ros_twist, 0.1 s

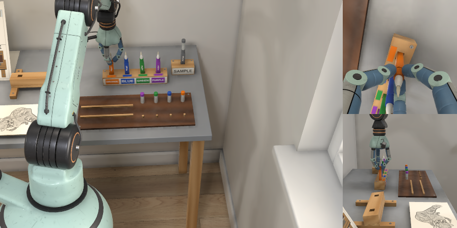R 543 172 909, 0 0 -100, 96 28 0, 11, tips 0 -14 147, 11 6 147, -12 7 147. Base. Camera -658 -606 2015, 65 29 -70, 41 -91 1

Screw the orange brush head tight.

twist: {linear: {x: 0.000, y: 0.000, z: 0.000}, angular: {x: 0.00, y: 0.00, z: -0.52}}
gripper: {position: 0.000}
thumb: {thumb_x: 0.000, thumb_y: 0.000, thumb_z: 0.000}
index: {index_x: 0.000, index_y: 0.000, index_z: 0.000}
middle: {middle_x: 0.000, middle_y: 0.000, middle_z: 0.000}
cmd_vel: {linear: {x: 0.000, y: 0.000}, angular: {z: 0.00}}
